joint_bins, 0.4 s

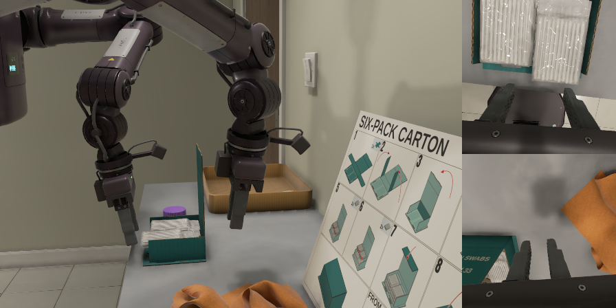R joints 104 39 -122 87 -65 24 -40, 510 -206 109, -13 17 -98, -4 -98 -17, 21. L joints 94 -4 -116 106 -67 -14 18, 333 -57 45, 18 0 -98, -3 -100 0, 64. Torso joints 745. Base. Camera 359 -986 373, 18 97 -19, 98 -19 -2

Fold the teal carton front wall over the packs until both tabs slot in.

128 129 128 128 128 128 128 48 130 138 126 127 132 130 116 148 128 128 128 128
